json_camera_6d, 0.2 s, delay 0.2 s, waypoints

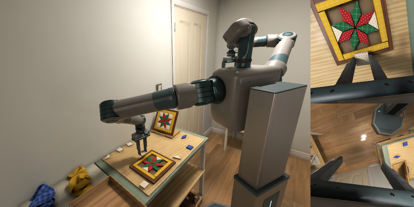R 643 -237 1305, 6 95 32, -92 18 -35, 128. L -95 358 1113, 5 95 32, -77 24 -60, 43. Base. Camera 763, -6 -95 -32
{"right": {"position": [0.643, -0.237, 1.305], "rotation": [0.392, 0.269, -0.880, -0.918, 0.179, -0.354], "gripper": 0.128}, "left": {"position": [-0.095, 0.358, 1.113], "rotation": [0.642, 0.215, -0.736, -0.765, 0.241, -0.597], "gripper": 0.043}, "base": [0.000, 0.000, 0.000]}

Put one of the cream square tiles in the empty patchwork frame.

{"right": {"position": [0.643, -0.237, 1.305], "rotation": [0.392, 0.270, -0.879, -0.918, 0.178, -0.355], "gripper": 0.128}, "left": {"position": [-0.026, 0.371, 1.122], "rotation": [0.740, 0.170, -0.651, -0.670, 0.276, -0.690], "gripper": 0.033}, "base": [0.000, 0.000, -0.001]}
